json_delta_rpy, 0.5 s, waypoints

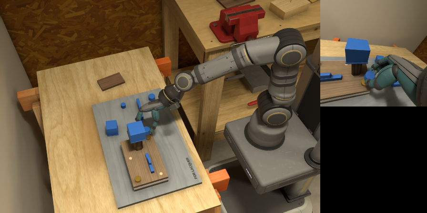R 492 -81 836, 29 41 -87, 81 -59 0, 20, tips 13 23 104, 20 56 105, 6 55 105. Base. Camera 655 597 1776, -19 -61 -77, -95 33 -2

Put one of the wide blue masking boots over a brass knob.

{"arm": {"position": {"x": -4.5, "y": 6.1, "z": -6.8}, "rotation": {"roll": 0.9, "pitch": -0.2, "yaw": 0.1}, "grip": 0.06, "thumb": {"thumb_x": 0.0, "thumb_y": 7.0, "thumb_z": -2.0}, "index": {"index_x": -0.6, "index_y": -3.9, "index_z": -0.9}, "middle": {"middle_x": -0.1, "middle_y": -3.2, "middle_z": -1.1}}}
